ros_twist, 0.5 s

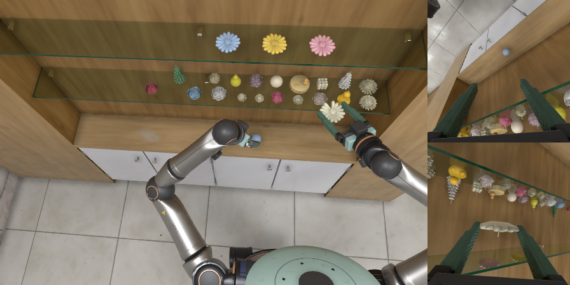R 527 -93 525, 82 44 -36, -47 88 0, 68. L 488 154 400, 36 -24 -90, 58 82 1, 80. Camera 15 156 1480, 38 9 -92, 8 -99 -6

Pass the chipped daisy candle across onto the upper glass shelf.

right_twist: {linear: {x: 0.018, y: -0.072, z: 0.218}, angular: {x: 0.00, y: 0.00, z: -0.32}}
right_gripper: {position: 0.062}
left_twist: {linear: {x: 0.000, y: 0.000, z: 0.000}, angular: {x: 0.00, y: 0.00, z: 0.00}}
left_gripper: {position: 0.080}
